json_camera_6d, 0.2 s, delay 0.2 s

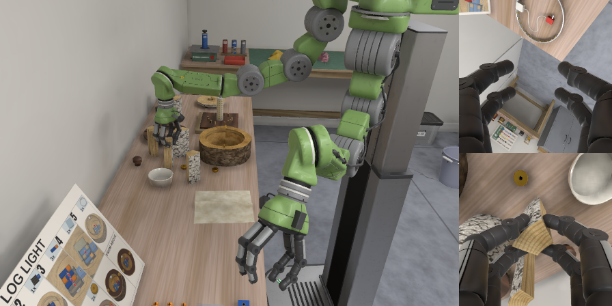R -240 -43 1458, -3 88 48, -61 36 -70, 12, tips 19 -13 145, 18 15 145, -18 10 144, -18 -11 144. L 64 225 691, -34 94 -5, 84 33 43, 51, tips 18 33 147, 18 -33 147, -18 -33 147, -18 33 147. Base. Camera 779, 3 -88 -48
{"right": {"position": [-0.240, -0.043, 1.458], "rotation": [0.791, 0.313, -0.526, -0.611, 0.362, -0.704], "gripper": 0.012, "thumb": [0.019, -0.013, 0.145], "index": [0.018, 0.015, 0.145], "middle": [-0.018, 0.010, 0.144], "ring": [-0.018, -0.011, 0.144]}, "left": {"position": [0.064, 0.225, 0.691], "rotation": [-0.421, -0.105, 0.901, 0.840, 0.330, 0.431], "gripper": 0.051, "thumb": [0.018, 0.033, 0.147], "index": [0.018, -0.033, 0.147], "middle": [-0.018, -0.033, 0.147], "ring": [-0.018, 0.033, 0.147]}, "base": [0.000, 0.000, 0.000]}

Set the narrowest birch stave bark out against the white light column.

{"right": {"position": [-0.239, -0.065, 1.446], "rotation": [0.791, 0.314, -0.526, -0.611, 0.361, -0.704], "gripper": 0.000, "thumb": [0.018, 0.005, 0.137], "index": [0.018, -0.013, 0.130], "middle": [-0.018, -0.012, 0.132], "ring": [-0.018, 0.013, 0.132]}, "left": {"position": [0.065, 0.226, 0.691], "rotation": [-0.421, -0.104, 0.901, 0.840, 0.330, 0.431], "gripper": 0.051, "thumb": [0.018, 0.033, 0.147], "index": [0.018, -0.033, 0.147], "middle": [-0.018, -0.033, 0.147], "ring": [-0.018, 0.033, 0.147]}, "base": [0.000, 0.000, 0.000]}
